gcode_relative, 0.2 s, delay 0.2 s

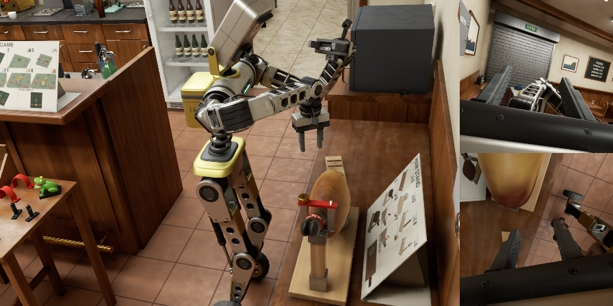R 379 -203 318, 0 0 -100, -87 -49 0, 48. L 403 -86 620, -25 -88 40, -96 28 1, 70. Base. Camera 590 -1496 1122, -31 79 -53, 95 29 -11

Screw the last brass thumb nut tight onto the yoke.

T1 G91 G1 X7.1 Y39.2 Z-24.8 A0.0 B-0.2 C6.9 S48.1
